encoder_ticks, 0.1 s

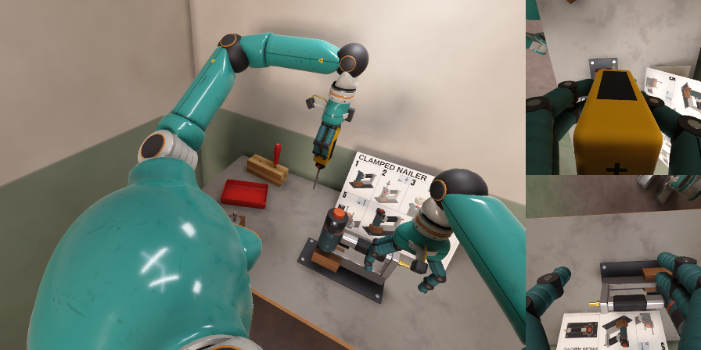R joints 104 60 -67 104 105 -98 -60, 444 -143 285, -1 0 -100, -63 78 0, 92, tips 0 -55 145, 12 54 147, -12 54 147. L joints 136 66 -98 94 -56 94 85, 450 185 397, 0 2 -100, 83 55 1, 36, tips 0 28 145, 12 -25 147, -12 -25 146. Torso joints 467. Base. Camera 29 -291 754, 35 71 -61, 92 -38 8
3229,2732,1282,3232,3239,937,1361,92,0,-55,145,12,54,147,-12,54,147,3598,2804,934,3115,1410,3120,3020,36,0,28,145,12,-25,147,-12,-25,146,467,0,0,2048

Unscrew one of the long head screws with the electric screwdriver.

3228,2733,1282,3233,3238,937,1361,92,0,-55,145,12,54,147,-12,54,147,3616,2718,959,3063,1438,3130,3068,21,0,4,137,12,-7,141,-12,-7,141,467,0,0,2048
